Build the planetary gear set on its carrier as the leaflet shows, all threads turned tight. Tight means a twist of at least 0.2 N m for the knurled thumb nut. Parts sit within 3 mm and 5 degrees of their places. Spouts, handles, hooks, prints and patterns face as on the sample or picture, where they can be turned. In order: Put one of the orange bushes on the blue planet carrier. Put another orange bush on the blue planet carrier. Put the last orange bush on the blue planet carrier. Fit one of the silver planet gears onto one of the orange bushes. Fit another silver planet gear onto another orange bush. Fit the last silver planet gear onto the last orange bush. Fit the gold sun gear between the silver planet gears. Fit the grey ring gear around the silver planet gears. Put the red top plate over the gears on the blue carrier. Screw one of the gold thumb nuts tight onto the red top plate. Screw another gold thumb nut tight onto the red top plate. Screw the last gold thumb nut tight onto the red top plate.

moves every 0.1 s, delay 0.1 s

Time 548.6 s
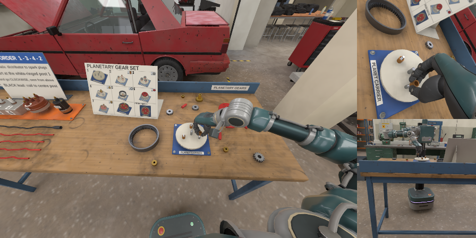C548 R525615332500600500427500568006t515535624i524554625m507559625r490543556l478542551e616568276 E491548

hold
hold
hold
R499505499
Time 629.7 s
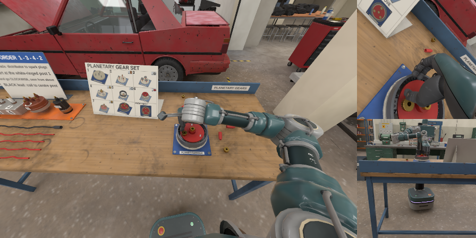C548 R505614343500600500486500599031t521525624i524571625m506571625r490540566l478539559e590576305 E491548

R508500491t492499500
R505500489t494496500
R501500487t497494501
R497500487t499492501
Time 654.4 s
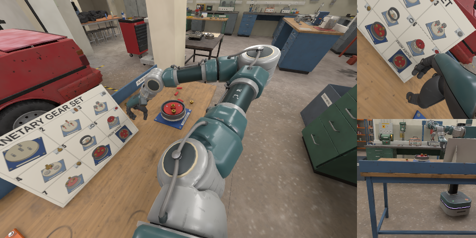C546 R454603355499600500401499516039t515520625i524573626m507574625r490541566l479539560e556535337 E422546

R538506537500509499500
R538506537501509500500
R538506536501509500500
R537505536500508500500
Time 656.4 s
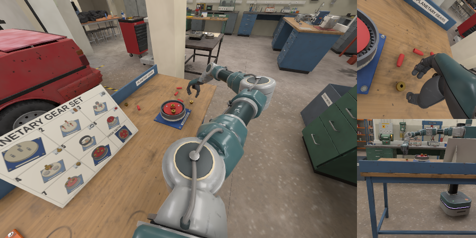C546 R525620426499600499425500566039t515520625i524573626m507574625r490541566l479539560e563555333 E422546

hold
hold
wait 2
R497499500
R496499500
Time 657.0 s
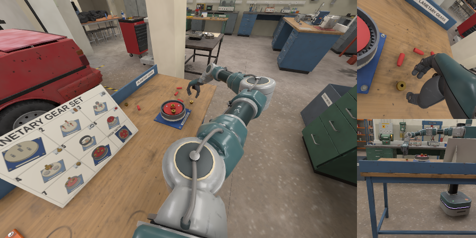C546 R525620426499600500425500566039t515520625i524573626m507574625r490541566l479539560e563555333 E422546

hold
hold
hold
R498507496
R497516494
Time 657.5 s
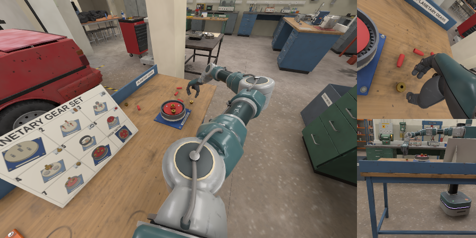C546 R524620427499600500425500566039t515520625i524573626m507574626r490541566l479539560e562555334 E422546

R497521494
R497521495t500504500i500496500m499497500
R497519496t500506500i500493500m499494500
R498516497
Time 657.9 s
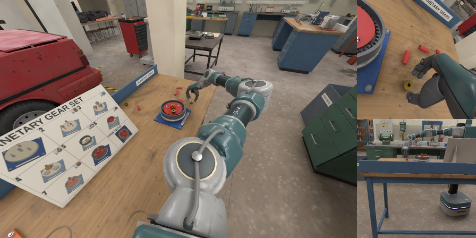C546 R523628425499600500425500566037t515521625i524573626m507573625r490541566l479539560e563559333 E422546

R499509498t500505500i500493500m500495500
Rt500505500i500493500m500495500
Rt500505500i500493500m500495500
Rt500500499i500498500m500494500
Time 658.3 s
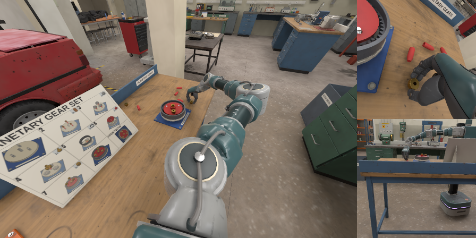C546 R523633424499600500425500566022t515527625i524564626m506566626r490541566l479539560e562561333 E422546

Ri500499499m500494500
Rt500502500i499497499m500499500
R499499499t501509499i499494499m500499499l500500499
Rt501516497i499492498m500497498r500500497l501500497
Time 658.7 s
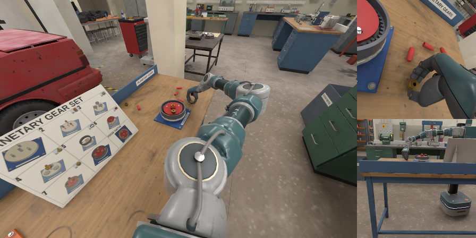C546 R523633424499600500425500566021t515526624i524562626m506561626r490541566l479539560e562561333 E422546

Rt501517495i499491497m500494497
Ri498490497m500493497r500500497l501501497
R499498499r500500497l501500497
R499489498i498490497l500500498
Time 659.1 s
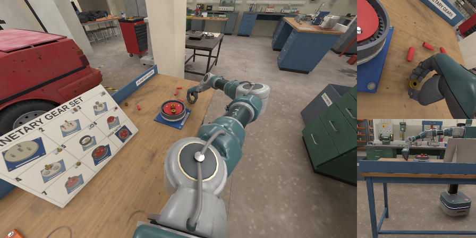C546 R523633424499600500425500566018t514529624i524561626m506562625r491541563l479539557e562561333 E422546

R498479498t502516496m500493497r499500497l500500498
R494470496500499499500
R487465495500496499500r500501497l500501498
R474465491500490500500t502518495i498489497m499492497l500501498
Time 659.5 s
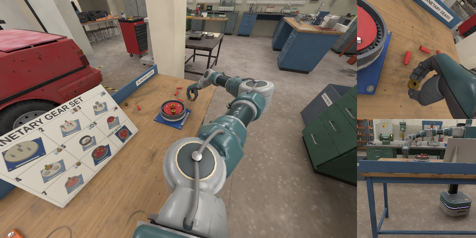C546 R522625424500600500425500566018t514528624i524561626m506562625r490540559l479539554e563557333 E422546

R463468487501485500500r500501498
R458472482501482500500r499501499l500501499e492492507
R458475479500482500500e491494508
R459478474499482500500e493496505
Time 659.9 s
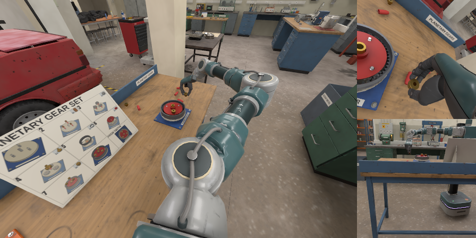C546 R509612419500600501413500550017t514528625i525560626m506561625r490542557l478541552e562551333 E422546

R460482470500482500500t503518495r500501499l500501499e495498504
R460490467500482500500e494499505
R461498467500482501500
R466508470500484500500
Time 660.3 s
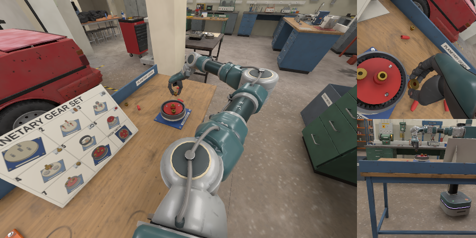C546 R492604407500600501403500525017t515528625i525560626m506561625r490543556l478542551e561549335 E422546

R474514476500487500500
R484518485499492500500
R493517493
R498511498
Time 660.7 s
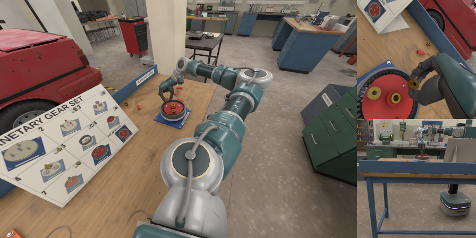C546 R482608398500600501400500507017t515528625i525560627m506561625r490543556l478542551e559551337 E422546

hold
hold
hold
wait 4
R500503499
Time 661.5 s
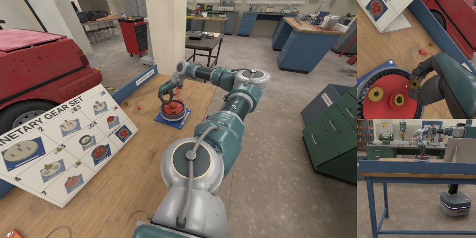C546 R481612397500600500400500506017t515528625i525560627m506561625r490543556l478542551e558551337 E422546

R499506498501500501500
R499507498
R499505499500502500500
R500503499500512500500
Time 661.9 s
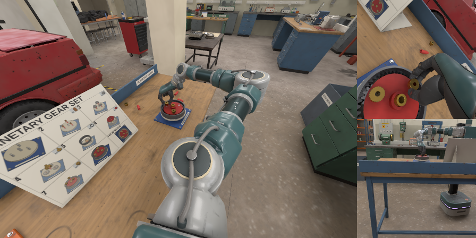C546 R481615397499600500400499506017t515529625i525560627m505561625r490543556l478542551e559552337 E422546

R501501499500524499500
R501500500500530499500
R501500500500532499500
R501500500500533500500i497488496m500493497
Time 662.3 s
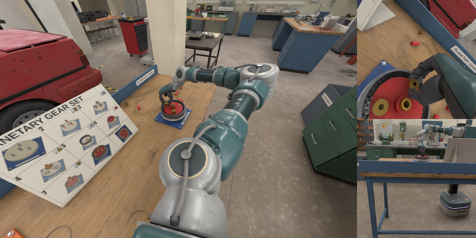C546 R481615397500600500406500534017t515529625i525560627m505561625r490543556l478542551e561546335 E422546

R500500500500531500500
R500500499500528500500e486470502
R500500499500526500500e491485502
R500501499500527500500e495500504
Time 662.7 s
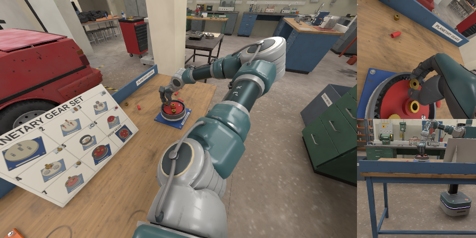C546 R481615397500600500433500574017t515529625i524561627m506561625r490543556l478542551e557531334 E422546

R500501499500532500500
R500500499500537500500
R500501499500541500500
R501501499500546500500
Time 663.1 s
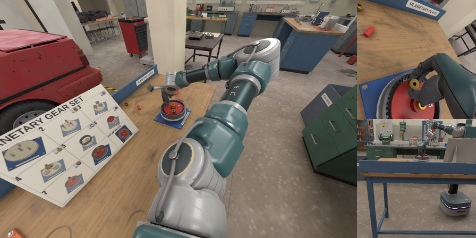C546 R481615397500600500475500597017t515529625i524560627m506561625r490543556l478542551e555532336 E422546

R501501499500549500500
R500501499499550500500
R500501499499546500500
R500501498499538500500
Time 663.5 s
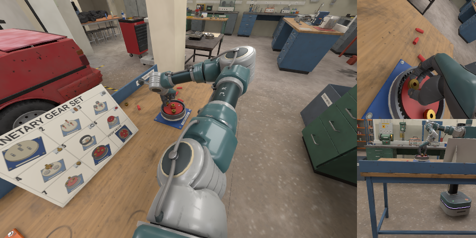C546 R481615398499600501536500593017t515528625i524560626m506561625r490543556l478542551e546538344 E422546

R500501498499526499500
R500501498499512499500
R500501498499503500500
hold
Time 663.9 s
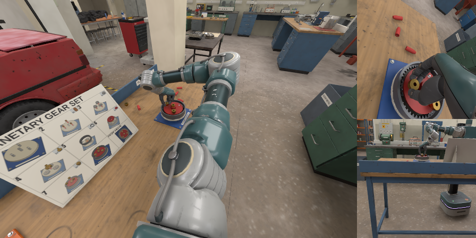C546 R481615397500600501569499572017t514528625i524560626m506561625r490543556l478542551e538543348 E422546

hold
R503500501t501509498i499494498m500497499
R505499503t499500500i500499500m500499500
R507498505t500500499i500501500m500501500e503502499
R508498506t500501499i500503500m500503500
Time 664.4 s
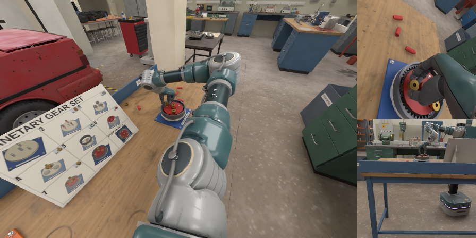C546 R482615398500600500569500573019t514525625i524559626m506560625r490543556l478542551e539542348 E422546

R505499508t501502499i500504500m500504500
R502499510t501505499i500504500m500504500
R502499512t502504499i500511499m500508500r500500503l500498503
R505499512t503507499r500499504l500499503
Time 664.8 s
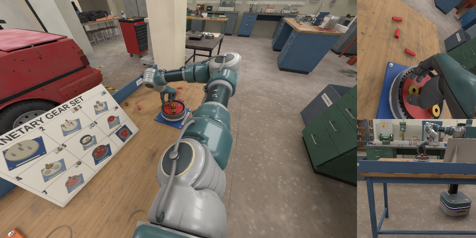C546 R483615401500600500569500572034t512514625i524563626m506564625r490543556l478542551e539543348 E422546

R510499510t503510499i500506500r500498507l501498506
R513499506t501513498m501502500l501499503
R515499500t498514498r500500503
R513499495t494511498r500500502l500500502
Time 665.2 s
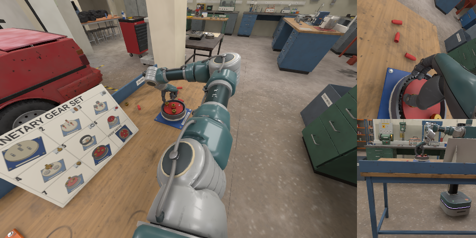C546 R485615405500600500569500572043t520514625i524572626m506571625r490541562l478540556e540543348 E422546

R511499491t491508499r500500502
R506500489t494502500r500500502
R500500488t498497501l501500502
R495500488t501496501
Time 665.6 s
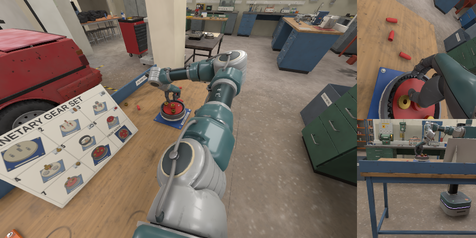C546 R489615403500600500569500572029t515527623i524572626m507572625r490541565l478540558e542541346 E422546

R492499491t502495501r500499501
R489500493t502492502
R486500496t503490502
R485500500t504489502
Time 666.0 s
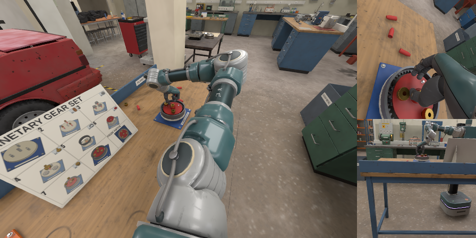C546 R488615400500600500569500572027t512529623i524572626m507572625r490540566l479539559e542541346 E422546

R486501505t508489502
R489500510t512491502
R495500513t515499501
R503500513t511505500
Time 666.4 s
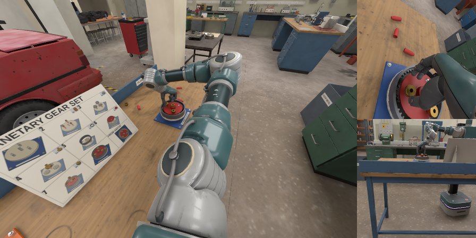C546 R483615401500600500568500573044t511513625i524572626m507572625r490540566l479539560e539543348 E422546

R508500509t505508500
R511499504t501507500
R511498500t498506499
R511499496t496505499
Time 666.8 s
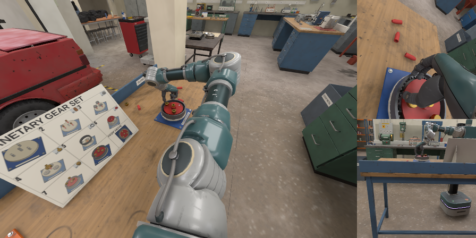C546 R486615405500600500569500573038t524519625i524572626m507572625r490540566l479539560e539542347 E422546

R509500492t495503499
R506500488t493501500
R501500487t491498500
R496500486t490496501
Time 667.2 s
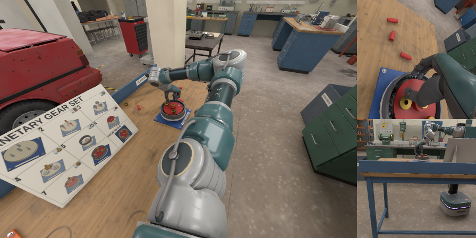C546 R489615403500600500569500572029t522527623i524572626m507572625r490540566l479539560e542540346 E422546

R491500489t492493501
R488500492t495491502
R486501496t499490502
R486501500t502490502
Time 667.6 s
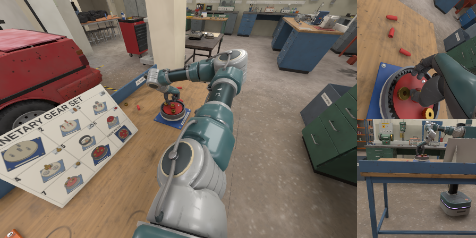C546 R487615400500600500569500572029t510528623i524572626m507572625r490540566l479539560e541540346 E422546

R488501505t506492501
R492500510t510496501
R497500512t512501500
R503499512t511507500
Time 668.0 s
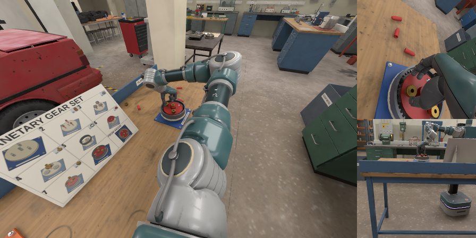C546 R484615401500600500569500573042t506514624i524572626m507572625r490540566l479539560e538542348 E422546

R508499509t508511499
R512499506t504514499
R513499501t499514499
R513498497t496512499
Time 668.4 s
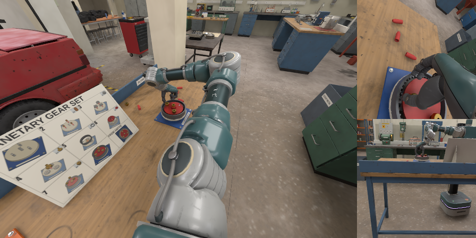C546 R485615405500600500569500573043t521514625i524572626m507572625r490540566l479539560e539542348 E422546

R510499492t494507499
R505499489t494502500e507501497
R500499488t496497500e503502499
R496500488t497495501
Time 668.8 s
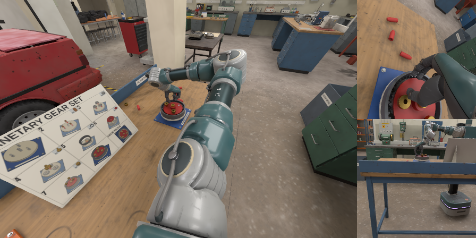C546 R489615403500600500569500572029t517528624i524572626m507572625r490540566l479539560e542541346 E422546

R492500490t499493501
R488500492t499490501
R486500496t501489502
R485501500t503487502
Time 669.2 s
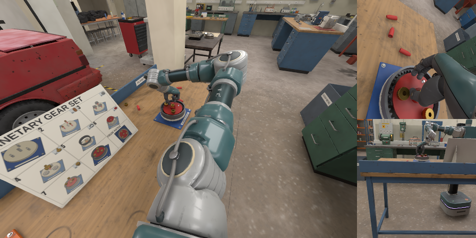C546 R488615400500600500569500572027t513530623i524572626m507572625r490540566l479539560e542541346 E422546

R487500506t507488502
R490500510t511493501
R497500512t512500501
R504500512t509505500
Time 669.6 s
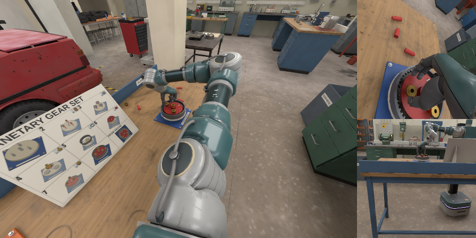C546 R483615401500600500568500573044t512512625i524572626m507572625r490540566l479539560e539543348 E422546

R509499509t504508500
R511499505t500509500
R512499500t497508500
R512499496t495506499
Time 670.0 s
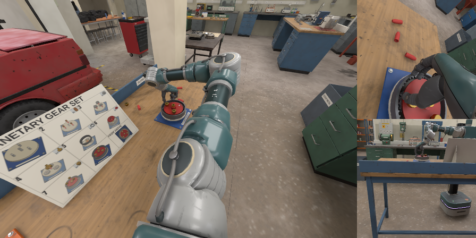C546 R485616405500600500569500573041t523516625i524572626m507572625r490540566l479539560e539543347 E422546

R510499491t493505499
R506500488t492502499
R500500487t492499500
R495500488t494497500
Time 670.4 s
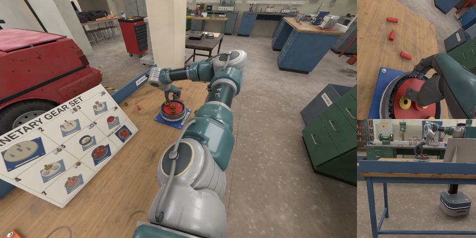C546 R489615403500600500569500572029t518527624i524572626m507572625r490540566l479539560e542541346 E422546

R491500490t496494501
R489500492t499493501
R487500496t501491502
R486500500t504490502
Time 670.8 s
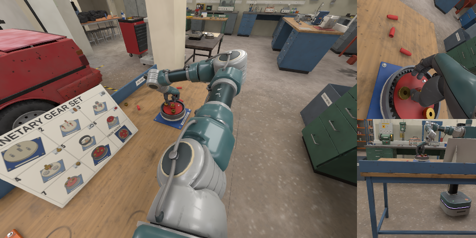C546 R487615399500600500569500572028t510529623i524572626m507572625r490540566l479539560e541541346 E422546

R486501500t507492502
R487501498t510496501
R491501495t509500500
R496499493t502503499
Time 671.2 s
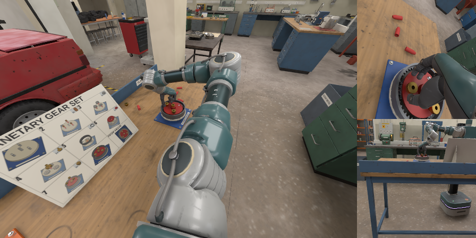C546 R482616399500600500569500573039t514517625i524572626m507572625r490540566l479539560e539543348 E422546

Rt499504499
Rt498504500
hold
R500500499
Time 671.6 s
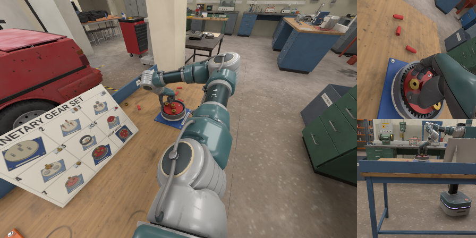C546 R481616397500600500569500573035t515521624i524572626m507572625r490540566l479539560e538543348 E422546

R501500499
R505499503
R509498508
R506498510
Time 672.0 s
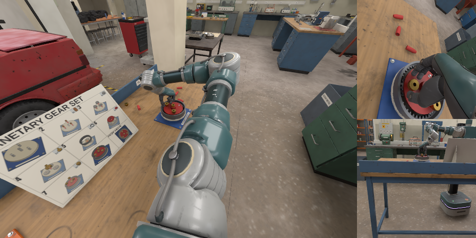C546 R482616398500600500569500573034t515522625i524572626m507572625r490540566l479539560e539543348 E422546

R501499511
R501499512t501508499
R505499513t502510499
R511499511t501512498
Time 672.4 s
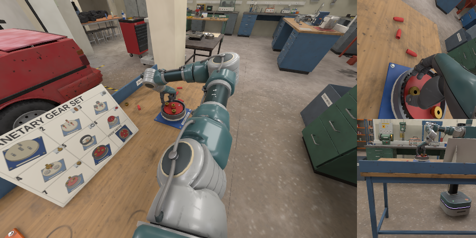C546 R483616402500600499569501573042t514514625i524572626m507572625r490540566l479539560e538543348 E422546

R514499506t499513498
R515499500t497511498
R514499495t495506499
R510499491t497501500
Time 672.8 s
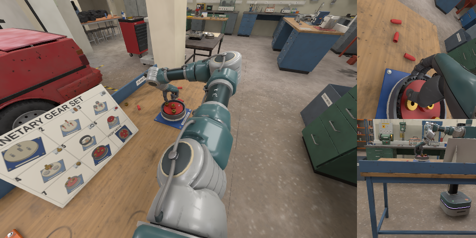C546 R487616405500600500569500572030t517527623i524572626m507572625r490540566l479539560e540542347 E422546

R505499488t499496501
R500499488t500494501
R496500488e502505500
R492500489t501495501e498506502
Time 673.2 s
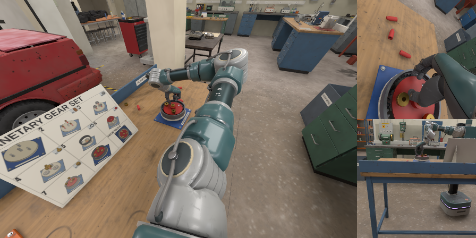C546 R490616402500600500569500572030t514527624i524572626m507572625r490540566l479539560e542540346 E422546

R488500492t501494501
R485500496t502492501
R484500501t504491501
R486500507t507492502
